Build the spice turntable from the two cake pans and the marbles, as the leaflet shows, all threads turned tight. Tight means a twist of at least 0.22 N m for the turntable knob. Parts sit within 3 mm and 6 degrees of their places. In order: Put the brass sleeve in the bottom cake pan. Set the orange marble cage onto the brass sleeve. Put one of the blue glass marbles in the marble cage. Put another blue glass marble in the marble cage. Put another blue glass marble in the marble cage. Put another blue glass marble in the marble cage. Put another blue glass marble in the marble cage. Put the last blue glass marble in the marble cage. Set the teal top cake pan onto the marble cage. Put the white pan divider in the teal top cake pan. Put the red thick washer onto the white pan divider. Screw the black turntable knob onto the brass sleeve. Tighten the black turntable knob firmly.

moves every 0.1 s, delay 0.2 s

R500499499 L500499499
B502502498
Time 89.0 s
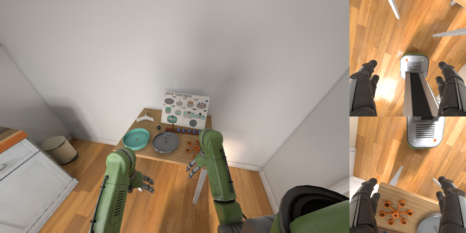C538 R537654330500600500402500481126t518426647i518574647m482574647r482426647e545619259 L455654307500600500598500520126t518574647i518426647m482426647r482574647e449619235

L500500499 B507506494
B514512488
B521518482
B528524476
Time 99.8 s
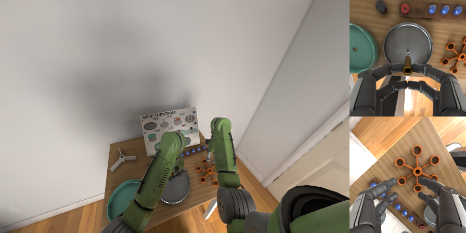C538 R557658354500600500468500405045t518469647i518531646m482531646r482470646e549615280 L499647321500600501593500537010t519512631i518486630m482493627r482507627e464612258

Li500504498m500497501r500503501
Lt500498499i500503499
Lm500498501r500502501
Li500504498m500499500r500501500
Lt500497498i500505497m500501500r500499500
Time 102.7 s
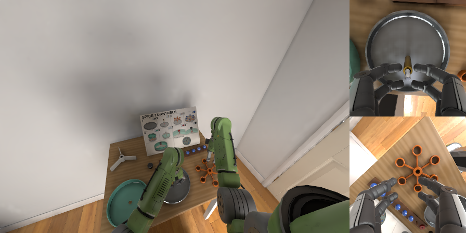C538 R557657354500600500468500405045t518469647i518531646m482531646r482470646e549614280 L499674323500600500593500537028t519522631i518478631m482481630r482519630e462625256

R498503495500490500500 L499479499
R498505493501486500500 L498469498500499500500
R497506491501483500500 L494465498500497500500
R497507491500482500500e499505493 L478471497499493500500
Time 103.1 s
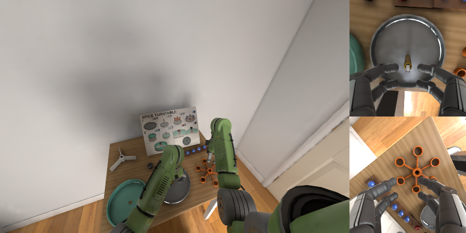C538 R556658353500600500477500403045t518469647i518531646m482531646r482470646e548614279 L499668323500600500593500537034t519525631i518475631m482475630r482525630e463623256

R497506492500482500500e499507494 L462480497499490500500
R497507492500482500500 L450490496500488500500
R497507491500482500500 L445495495500486500500
R497507491500482500500e499506493 L444498494500486501500
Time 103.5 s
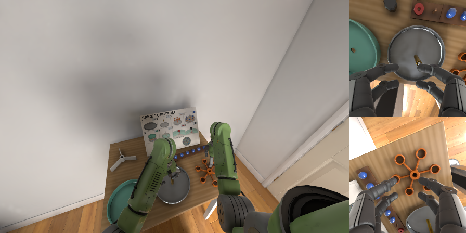C538 R555663350500600500507500400045t518469647i518531646m482531646r482469646e548618275 L485658322501600500587499549034t519525631i518475631m482475630r482525630e457617253

R497506491500482500500e499506493 L445499494500486501500
R498507491500482500500e499502496 L445500494499486501500e488506491
R498506492500482500500e499502492 L444500494499486501500
R498507491500482500500 L444501493500486501500
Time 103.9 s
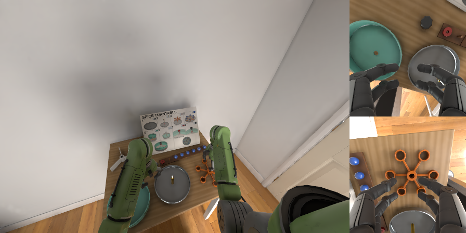C538 R554665347500600500533500405045t518469647i518531646m482531646r482469646e548619271 L462656321501600500575499566034t519525631i518475631m482475630r482525630e451618248

R498507491500482500500 L444500493500486501500
R498507491500482500500 L444500492500486501500
R498506492500483500500 L444500492500486501500
R499505493500485500500 L445500493500486501500
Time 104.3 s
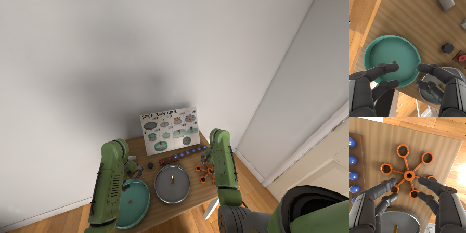C538 R554668343500600500556500417045t518469647i518531646m482531646r482469646e547619268 L439656318501600500560499580034t519525631i518475631m482475630r482525630e447618245

R500504495500489500500 L445500493499486501500
L445500493499486501500
R500500498 L445501493500486501500
R500500499500500500500 L445501493500486501500
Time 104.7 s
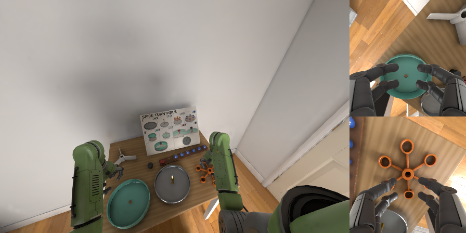C538 R553670341500600500569500428045t518469647i518531646m482531646r482469646e547620266 L419656316501600500545500589034t519525631i518475631m482475630r482525630e444617247

L445501492500486501500
R500499499 L447502493500487501500
L452502494500488501500
L463502496500491501500
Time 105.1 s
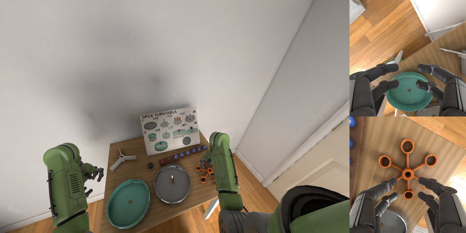C538 R554670341500600500569500428045t518469647i518531646m482531646r482469646e547620265 L396656313501600500526500596034t519525631i518475631m482475630r482525630e437616251

R500500499 L476501497500494501500
L489500498
hold
hold
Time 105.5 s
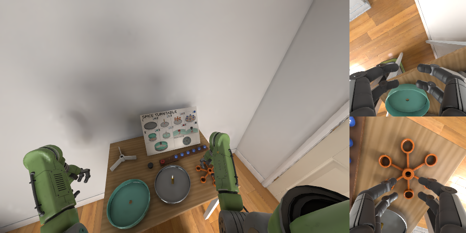C538 R554670341500600500569500428045t518469647i518531646m482531646r482469646e547620265 L382657312501600499515500599034t519525631i518475631m482475630r482525630e429616255

hold
hold
hold
R501500499 L501500500
hold
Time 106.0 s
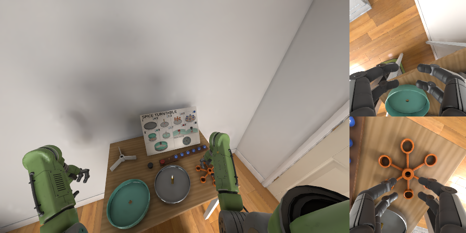C538 R553670341500600500569500428045t518469647i518531646m482531646r482469646e547620265 L382657312500600500515500599034t519525631i518475631m482475630r482525630e429616255

hold
R501499500 L501499499
Lt500502502i500497503m500497503r500503503
Lt500512510i500486511m500486511r500514511
Lt500529516i500468517m500469517r500531517
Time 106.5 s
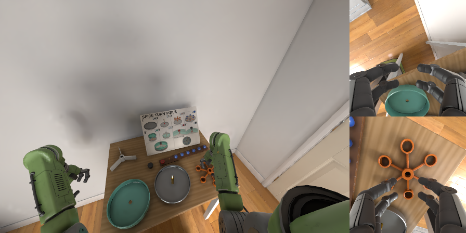C538 R554670341500600500569500428045t518469647i518531646m482531646r482469646e547620265 L382657312500600500515500599034t519525631i518475631m482475630r482525630e429616255

Lt500539513i500461513m500461513r500539513
Lt500535505i500467505m500467505r500533505
Li500481499m500481499r500519499
hold
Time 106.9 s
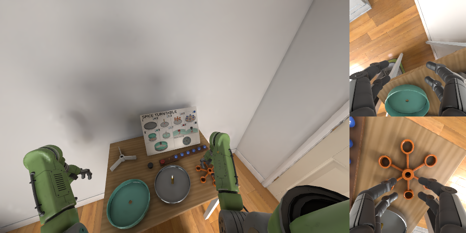C538 R554670341500600500569500428045t518469647i518531646m482531646r482469646e547620266 L382657312500600500515500599093t519554647i518445648m482445647r482555647e429616255

hold
R501501499 Lt500500499i500500499m500501500r500499500
R501509498 Lt500494500i500506500m500505500r500495500
R501518498 Lt500490500i500510500m500505500r500495500
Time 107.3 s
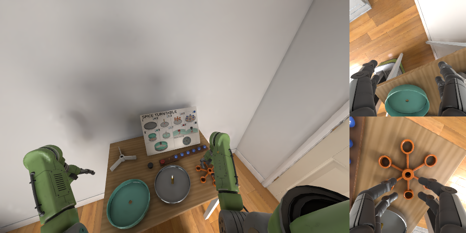C538 R554670341500600500569500428045t518469647i518531646m482531646r482469646e547620266 L382657312500600500515500599126t519574647i518426647m482427646r482573647e429616255

R501524499501499499500 Lt500495500i500505500m500505500r500495500
R501526499t500503500i500498500m500498500r500502500 Lt500498500i500504500m500505500r500496500
R501522499t500505500i500495500m500495500r500505500 Lt500499500r500496500
R501514499t500505500
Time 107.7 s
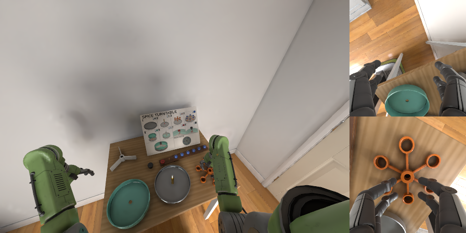C538 R554677341500600500569500428045t518469647i518531646m482531646r482469646e547623265 L382657312500600500515500599115t519565647i518435647m482433647r482567647e429616255

Rt500505500i500495500m500495500r500505500 Lt500501500m500501500
R500501499t500504500i500495500m500495500r500505500 Lt500495501i500511502m500511502r500489502
Rt500504499i500495499m500495499r500505499 Lt500499500i500501500m500501500r500500499
Rt500512496i500484495m500484495r500516495 Lt500496500i500506501m500506501r500494501
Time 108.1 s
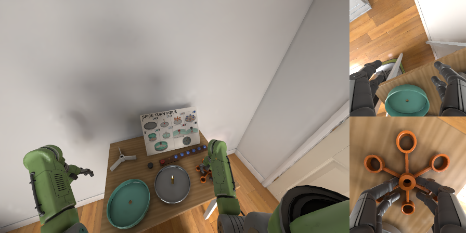C538 R554683341500600500570500428034t518476647i518525646m482525646r482475646e547626264 L382657312500600500515500599113t519565647i518436647m482437647r482563647e429616255

R501498499t500518493i500474490m500475490r500525490 Lt500500499i500498499m500499499r500501499
R500491499i500476491m500481492r500519492 Lt500494499i500505499m500505499r500494499
R498483500500499500500t500515496i500479493m500492498r500508498 Lt500490499i500508499m500509499r500491499
R488474500500495500500t500511497i500485496m500502502r500498502 Lt500488499i500509499m500510499r500489499
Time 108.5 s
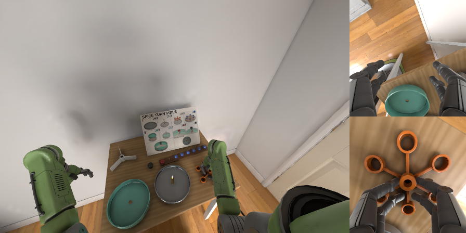C538 R554683341500600501570500428028t518478646i518523646m482510642r482490642e547626264 L382657312500600500515500599104t519561647i518442648m482442648r482558647e429616255

R477467500500492500500t500508498i500489497m500505503r500495503e496490505 Lt500491500i500510500m500511500r500488500e500499501
R466463497499489500500t500504499i500494499m500510504r500490504e495490504 Lt500493500i500511500m500512500r500488500
R460463494499488500500t500503499i500494499m500510503r500490503e493490504 Lt500495500i500512500m500512500r500487500
R456467490499488501500e493492502 Lt500494500i500511500m500512500r500488500
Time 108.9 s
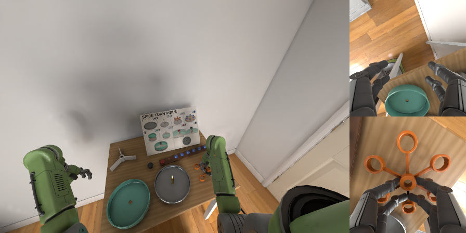C538 R549673341501600501574500433029t518478646i518523646m482508642r482492642e546622265 L382657312500600500515500599083t519549646i518451647m482453647r482547646e429616255

R455470487500488501500t500503499i500495499m500504501r500496501e492495501 Lt500493500i500512500m500510500r500494500
R453474483500488500500i500496499m500503501r500497501e492495499 Lt500491500i500505500m500505500r500495500
R452479480500488500500t500502500i500497499m500503501r500497501e492495498 Lt500488500i500505500m500504500r500496500
R451486476499488501500 Lt500497500i500506499m500506499r500493499
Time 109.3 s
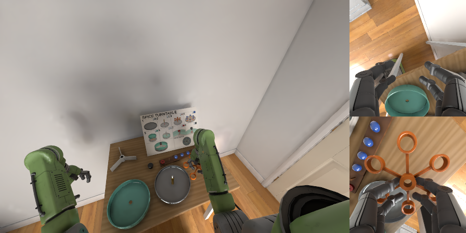C538 R531660338501600501585500447030t518477647i518523647m482518645r482482645e543620265 L382658312500600500515500599061t519542646i518464647m482466647r482533646e429617255

R452492474499488501500i500497499r500498500 Lt500489498i500522495m500521495r500479495
R454498473499488501500m500501500 Lt500497500i500502500m500501500r500500501
R458503474499489501500i500498499m500501500 Lt500490498i500509498m500508498r500492498
R468506479499492501500t500502499 Lt500501501i500490502m500490502r500510502
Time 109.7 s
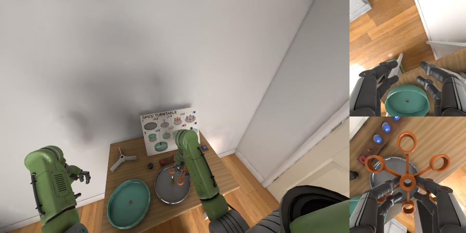C538 R508654328501600501593500464031t518477647i518524647m482520646r482480646e540618262 L382659312500600500515500599034t519529646i518479645m482480645r482520644e429617255

R479505486500494501500m500501500 Li500493501
R490503493
R498501497t500504499i500494499m500497500r500503500
Rt500506498i500490497m500494498r500506498
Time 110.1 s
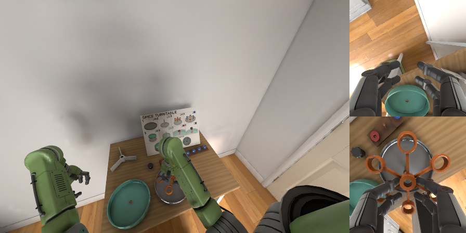C538 R496656321500600501597500475031t518477647i518524647m482521646r482479646e538620262 L382659312500600500515500599040t519528646i518473646m482473646r482527646e429617255

Rt500507498m500493498r500507498
Rt500506498i500492498m500496499r500503499
Rt500505499i500494499m500501501r500499501
Rt500504499i500495499m500503501r500497501
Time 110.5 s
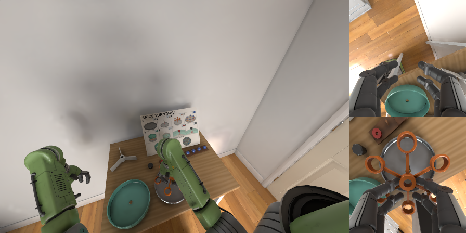C538 R495656320500600500597500475030t518478647i518523646m482517645r482484645e538620261 L382659312500600500515500599042t519529646i518471646m482471646r482529646e429617255

Rt500503499i500496499m500504501r500496501
hold
Rt500502500m500503501r500497501
Ri500497500
Ri500496499m500501500
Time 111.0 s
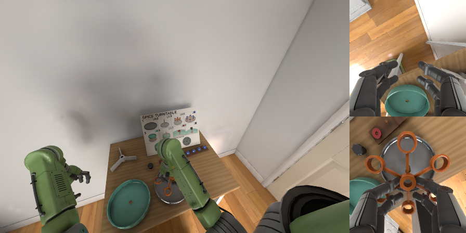C538 R496656320500600500597500475030t518477647i518524647m482519646r482481645e538620261 L382659312500600500515500599042t519529646i518471646m482471646r482529646e429617255

Rt500503499i500497499
L502499499
Rt500502499m500501500r500499500
hold
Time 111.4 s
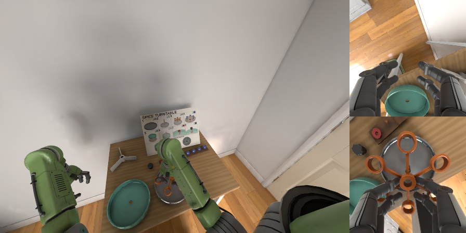C538 R496656320500600500597500475031t518477647i518524647m482520646r482480646e538620261 L382659312500600500515500599042t519529646i518471646m482471646r482529646e429617255

hold
R502502504t500503499i500495499m500499500r500501500
R503506508t500505499i500493499m500497499r500503499
R503512507m500496499r500504499
R502515504500500500500
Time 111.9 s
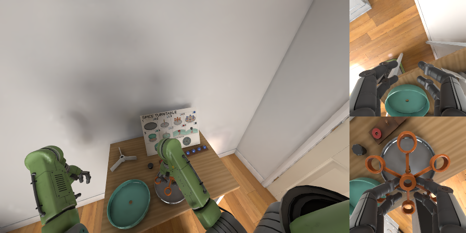C538 R496656321500600500597500475031t518477647i518524647m482521646r482479646e538620262 L382658312500600500515500599042t519529646i518471646m482471646r482529646e429617255

R502515501t500504499i500494498m500499500r500501500
R501512499t500503499i500495498m500502500r500499500e501505498
R501510498i500496499m500503501r500498501e502502498
R501510498t500502499i500497499r500497501e501502498
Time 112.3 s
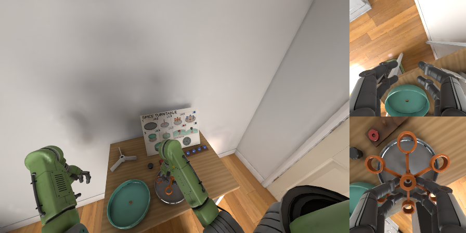C538 R496662323500600500597500475030t518478647i518524647m482517645r482482645e537624263 L382659312500600500515500599042t519529646i518471646m482471646r482529646e429617255

R501514499e501504498
R501517500m500501500
R501521500m500501500
R501523499i500496499m500499500
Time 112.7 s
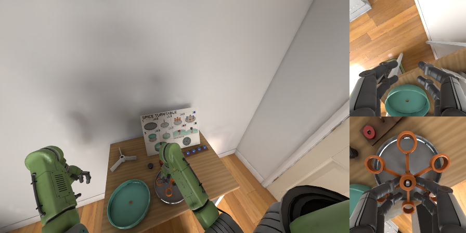C538 R496667323500600500597500475031t518477647i518524647m482520646r482480646e538626262 L382659312500600500515500599042t519529646i518471646m482471646r482529646e429617255

R501523499t500504499i500494498r500502499
R501521499t500503499i500495499
R501517499t500501500i500499500r500501500
R501511499t500499500i500501500m500502500r500498501
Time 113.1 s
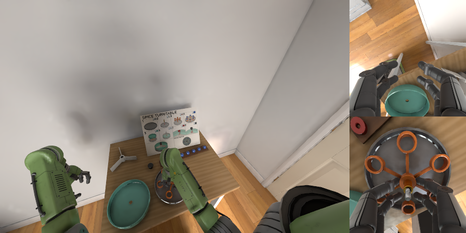C538 R496677323500600500597500475031t518477647i518524647m482520646r482480646e539630261 L382659312500600500515500599042t519529646i518471646m482471646r482529646e429617255

R501505499t500498500i500502500m500503500r500497501
Rt500498500i500502500m500504500r500496500
R501500499t500497500i500503500m500504500r500496500
Rt500495500i500506500m500507500r500492500
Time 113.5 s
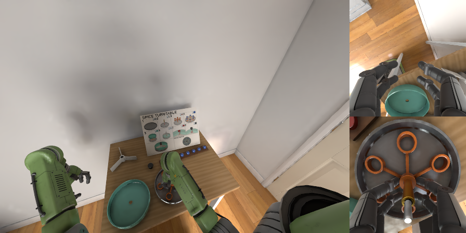C538 R496682323500600500597500475033t518476647i518525647m482521646r482480646e539633260 L382659312500600500515500599042t519529646i518471646m482471646r482529646e429617255

Rt500494500m500507500r500492500
Rt500496500i500503500m500506500
hold
R501495499t500502499i500498499m500499500r500502500
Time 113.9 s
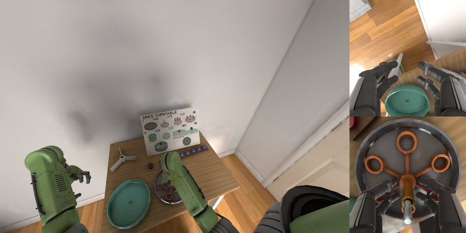C538 R496682323500600500597500475043t518471647i518530647m482527646r482472646e539633260 L382659312500600500515500599042t519529646i518471646m482471646r482529646e429617255

R501486499t500510498i500487497m500487498r500513498
R500475499t500502500i500498500m500499500r500502500
R500464500t500505499i500493499m500494499r500507499
R501458499t500498501i500503501m500503501r500497501
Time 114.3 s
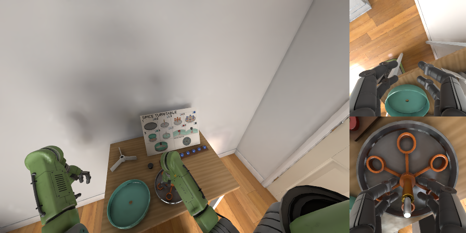C538 R497680323500600500597500475039t518472646i518527646m482527646r482473646e539632260 L382659312500600500515500599042t519529646i518471646m482471646r482529646e429617255

R501457499i500502501
R503466507
R506479522499498499500
R508493537500497499500
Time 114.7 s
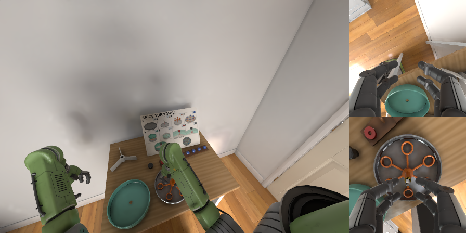C538 R496664323500600501597500475035t518474646i518525646m482525646r482475646e538624262 L382659312500600500515500599042t519529646i518471646m482471646r482529646e429617255

R509504546500497500500
R508512550500497500500
R506517550501497500500
R505519548501497501500
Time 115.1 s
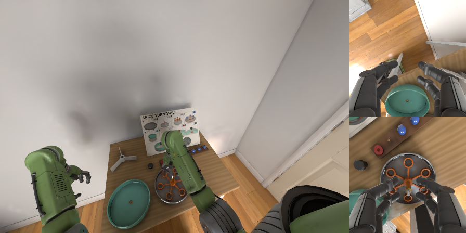C538 R499660337501600500598499478037t518473647i518526647m482526646r482474646e534619272 L382659312500600500515500599042t519529646i518471646m482471646r482529646e429617255

R505519545501496501500
R504515538
R504510528502498500500
R503505516
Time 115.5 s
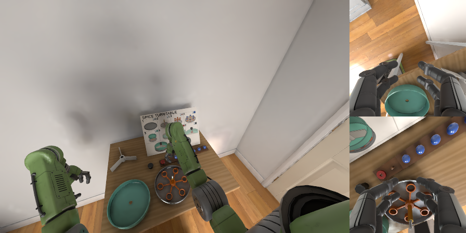C538 R502668359501600498599499484037t518473647i518526647m482526646r482474646e530619291 L382659312500600500515500599042t519529646i518471646m482471646r482529646e430617255

R502502506
hold
hold
hold
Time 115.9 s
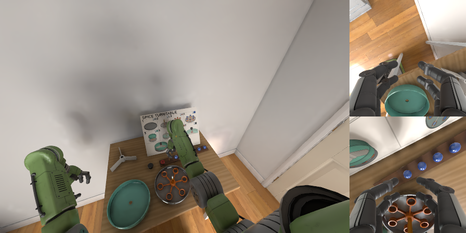C538 R503670365501600499599499485037t518473647i518526647m482526646r482474646e529619294 L382659312500600500515500599042t519529646i518471646m482471646r482529646e430617254

hold
hold
hold
hold
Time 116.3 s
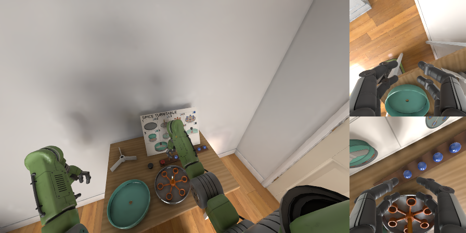C538 R502670365501600500599499485037t518473647i518526647m482526646r482474646e529619294 L382659312500600500515500599042t519529646i518471646m482471646r482529646e429617255

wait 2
R501507499
R501516499500500501500
R501523499
R501524499t500503500i500497500m500498500r500503500
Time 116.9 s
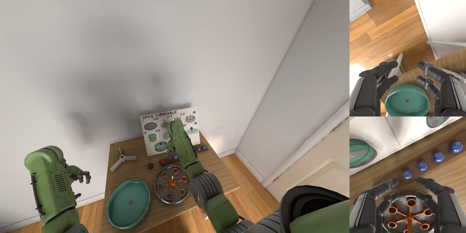C538 R502672365501600500599499485037t518473647i518526647m482526646r482474646e529620294 L382659312500600500515500599042t519529646i518471646m482471646r482529646e429617255

R501519499t500505500i500495500m500496500r500505500
R501512499t500505500i500495500m500496500
R501505499t500505500i500495500m500496500r500505500
Rt500504500i500495500m500496500r500504500
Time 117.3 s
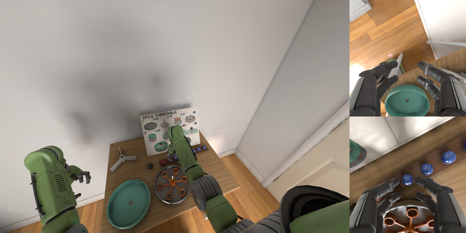C538 R502681365500600500599500485030t518477647i518523647m482524646r482477646e530624293 L382659312500600500515500599042t519529646i518471646m482471646r482529646e429617255

Rt500503500m500496500
Rt500506498i500491497m500492498r500508497
Rt500513495i500481492m500483493r500517493
Rt500515493i500478490m500481491r500520491
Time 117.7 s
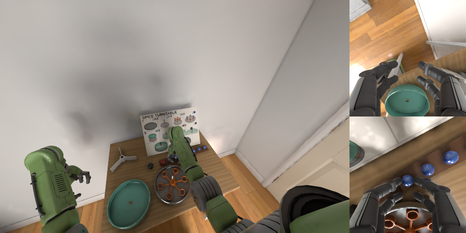C538 R503682365500600500599500485023t518481647i518519647m482519646r482482646e530624293 L382659312500600500515500599042t519529646i518471646m482471646r482529646e429617255

R501496499t500512495i500484493m500491496r500510496
R501490499t500509497i500487496m500500501r500500501
R498484493500496500500t500508497i500488496m500502501r500498501
R494482483500491500500t500507497i500489496m500502501r500498501
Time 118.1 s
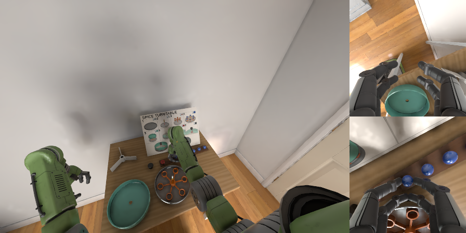C538 R503681365500600500599500485020t518482646i518518646m482507641r482494641e530624293 L382659312500600500515500599042t519529646i518471646m482471646r482529646e429617255

R489483474500487500500t500506498i500491497m500503501r500497501
R486486467500484500500t500505499i500492498m500504502r500496502
R484489464500483500500t500506498m500503501r500497501
R482494464499483500500
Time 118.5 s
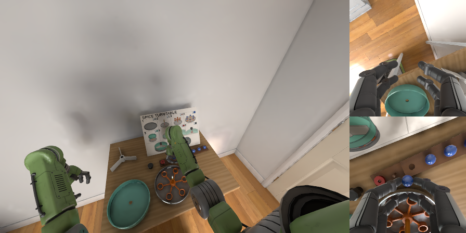C538 R499674358500600501600500499021t518482646i518518646m482510643r482492643e530623288 L382659312500600500515500599042t519529646i518471646m482471646r482529646e429617255

R481498465499483500500t500505498
R481501467499484500500i500493497m500501500r500499500
R483502472499486500500i500492497
R487502480500490500500t500506498i500491497m500499500r500501500
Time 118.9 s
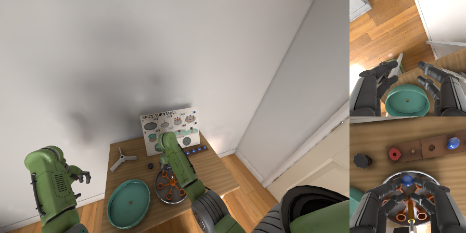C538 R491672343500600501597500524021t518482646i518518647m482512644r482489644e530623279 L382659312500600500515500599042t519529646i518471646m482471646r482529646e429617255

R492501488500494500500t500508497i500489496m500497499r500503499
R497500494t500509497i500488496m500495499r500505499
Rt500510497i500487496m500495499r500505499
Rm500497499r500503499
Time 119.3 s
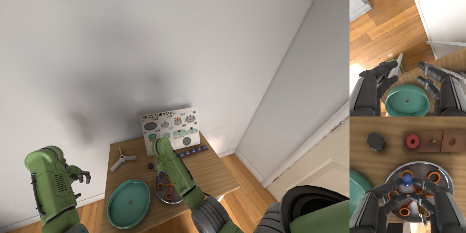C538 R486673336500600501593500536021t518482646i518518646m482511643r482491643e530624274 L382659312500600500515500599042t519529646i518471646m482471646r482529646e430617255

Rt500508497i500489496m500501500r500499500
Rt500505498i500491497m500504501r500496501
Rt500504499i500494498m500506502r500494502
Rt500503499i500495498m500506502r500494502
Ri500495499
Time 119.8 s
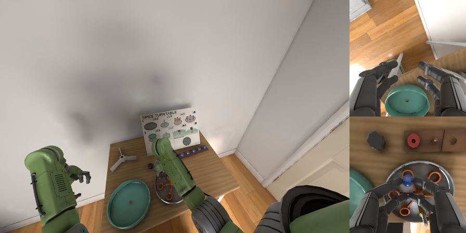C538 R486673336500600500593500536021t518482646i518518646m482509643r482492643e530624273 L382659312500600500515500599042t519529646i518471646m482471646r482529646e429617255

Rt500505499i500494499m500501501r500499501
Rt500506498i500491497m500498499r500502499
R501503500t500507498i500490497m500496499r500504499
R502511500t500505498i500491497m500498499r500502499
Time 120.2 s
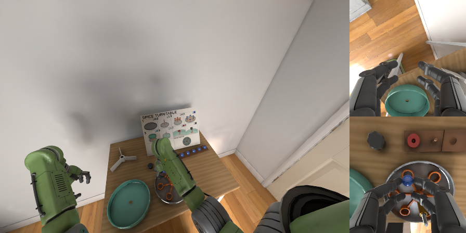C538 R486673336500600500593500536021t518482647i518519647m482515645r482487645e530624273 L382659312500600500515500599042t519529646i518471646m482471646r482529646e429617255

R502516499t500503499i500496499m500501500r500500501
R501516499t500500501i500501500m500502501r500498501
R501511499t500499500m500503501r500497501
Rt500498500i500502500m500503501r500497500
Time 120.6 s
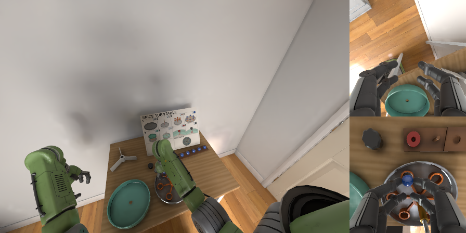C538 R486677336500600500593500536021t518482647i518519647m482512644r482489644e530626273 L382659312500600500515500599042t519529646i518471646m482471646r482529646e430617255

Rt500498499i500502500m500504500r500496500
Rt500497500i500503500m500504500r500496500
Rt500492500i500506500m500508501r500490501
Rm500508501r500490501
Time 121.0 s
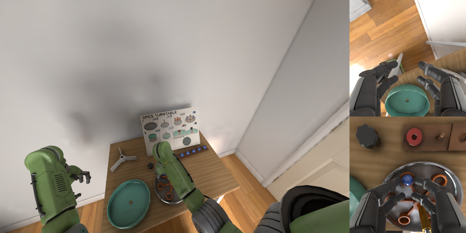C538 R486680336500600500593500536025t518480647i518521647m482516645r482486645e530627273 L382659312500600500515500599042t519529646i518471646m482471646r482529646e429617255

Rt500497500m500507501r500492501
R501498500i500501500
R501491500r500498501
R503483502500502500500m500502501
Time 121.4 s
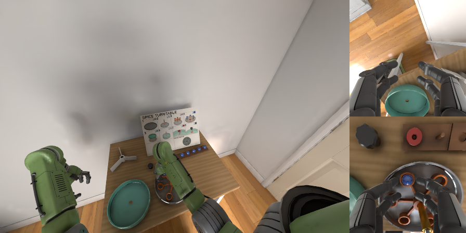C538 R486680336500600500593500536038t518473647i518526647m482524646r482476646e530627273 L382659312500600500515500599042t519529646i518471646m482471646r482529646e429617255

R511481513500508500500
R521483526500513500500
R528487535500517500500
R531491538500518500500
